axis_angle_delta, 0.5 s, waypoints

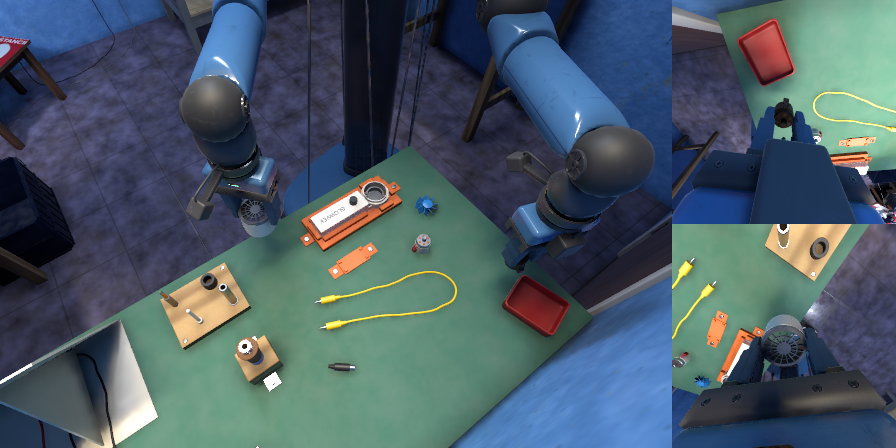R 555 -76 131, 0 0 -100, 0 -100 0, 57. L 528 360 122, 0 -1 -100, 50 -87 1, 27. Base. Camera 847 152 658, -49 -15 -86, -24 97 -3

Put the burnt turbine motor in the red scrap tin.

right position: 0.0 0.0 0.0; gripper: 4.7
left position: 3.2 6.4 -3.1; rotation: 0.04 0.00 1.00 17.4; gripper: 0.0
base: 0.0 0.0 0.0
